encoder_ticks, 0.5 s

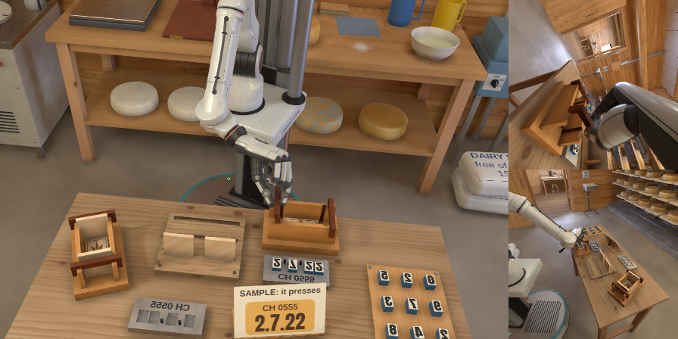R joints -15 13 128 -72 -64 23, 509 337 140, 47 44 -77, -37 89 29, 0, tips 21 53 176, 23 81 178, 10 65 89, -14 62 80, -31 60 72. Torso joints 521. Base. Camera 1403 645 1074, -69 -30 -66, -44 90 6
1874,2195,3499,1233,1322,2305,0,21,53,176,23,81,178,10,65,89,-14,62,80,-31,60,72,521,0,0,2048

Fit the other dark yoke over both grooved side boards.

1886,2232,3495,1270,1283,2297,0,27,87,161,29,47,162,9,64,89,-14,62,79,-31,59,72,521,0,0,2048
